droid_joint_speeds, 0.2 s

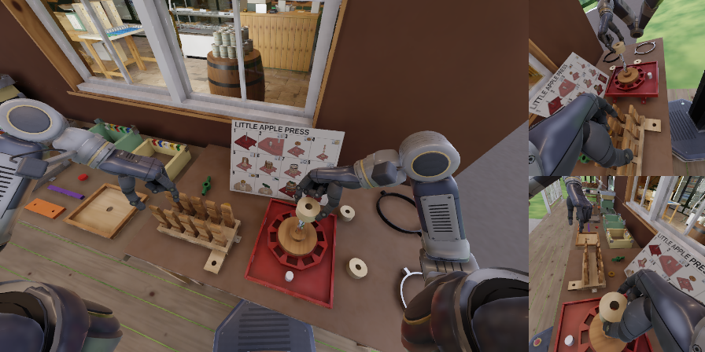R joints 57 52 -49 124 92 -99 22, 328 -112 268, -32 36 -88, 75 66 0, 30, tips 15 15 124, 15 74 125, 6 45 62, -10 43 56, -22 42 51. L joints 73 76 -62 101 117 -102 -34, 349 250 274, -24 -6 -97, -26 97 1, 42, tips 15 -8 124, 15 -86 126, 6 -43 74, -10 -40 66, -22 -39 60. Torso joints 563. Base. Camera 110 -1 640, 65 -2 -76, -2 -100 0

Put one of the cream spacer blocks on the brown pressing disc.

[0.01, -0.05, -0.04, -0.05, -0.06, 0.01, -0.09, 0.85, 0.000, 0.000, 0.000, 0.000, 0.000, 0.000, 0.000, 0.000, 0.000, 0.000, 0.000, 0.000, 0.000, 0.000, 0.000, 0.00, 0.00, 0.00, 0.00, 0.00, 0.00, 0.00, 0.57, 0.000, 0.000, 0.000, 0.000, 0.000, 0.000, 0.000, 0.000, 0.000, 0.000, 0.000, 0.000, 0.000, 0.000, 0.000, 0.000, 0.000, 0.000, 0.00]
